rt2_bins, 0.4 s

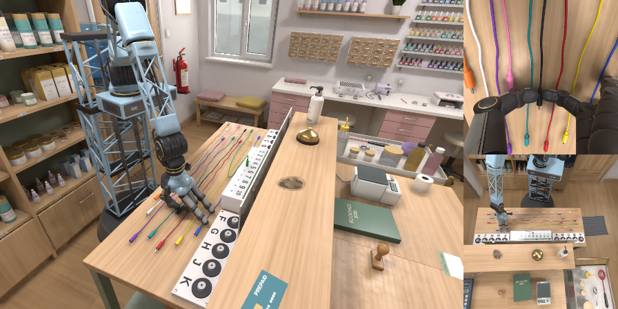R 646 -251 7, 4 2 -100, 97 23 5, 4, tips 0 -16 157, 30 115 165, 0 12 160, -30 118 163. Camera 1168 -727 682, -46 72 -52, 83 56 4

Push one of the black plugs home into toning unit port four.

0 125 145 165 130 129 170 255 128 130 127 128 124 131 128 127 127 128 127 129
